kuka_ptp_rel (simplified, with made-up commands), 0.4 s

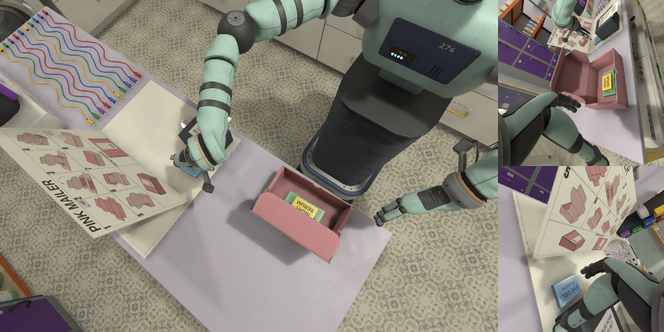R joints 91 51 -79 64 100 -115 131, 645 -330 942, -14 -2 -99, 44 -90 -4, 81, tips 13 -10 103, 18 89 104, 3 90 105. L joints 82 72 -51 128 98 -89 59, 470 151 1034, 12 16 -98, -76 65 2, 81, tips 13 11 103, 18 -89 104, 3 -90 105. Torso joints 212. Base. Camera 698 -23 1591, -21 -26 -94, -61 79 -9

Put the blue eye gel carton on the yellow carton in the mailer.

R: PTP_REL {A1 0.17, A2 -12.05, A3 -1.27, A4 -30.67, A5 2.25, A6 -3.65, A7 1.20}
